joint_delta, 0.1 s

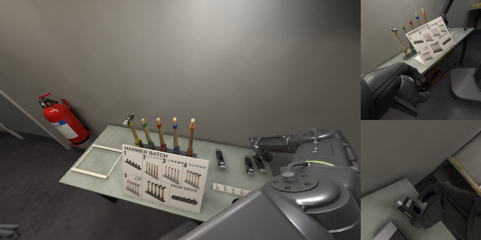R joints 33 76 -90 68 54 -52 137, 252 -663 45, 0 0 -100, -41 -91 0, 43, tips 12 11 104, 20 67 106, 6 67 106, -9 34 56, -18 33 50. L joints 16 90 -44 87 136 -67 -70, 341 442 236, -34 -18 -92, -57 82 4, 23, tips 13 -21 105, 20 -58 105, 5 -57 105, -8 -34 55, -18 -33 49. Torso joints 808. Base. Head -25 44. Camera 126 -35 762, 65 -31 -70, -43 -90 0

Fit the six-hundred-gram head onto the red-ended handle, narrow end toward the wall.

R480460497447502526504490t500504500i500496500m500495500l500500500 L500500500500500500500501t500500500i500500500m500501500r500500500l500500500 B500500500
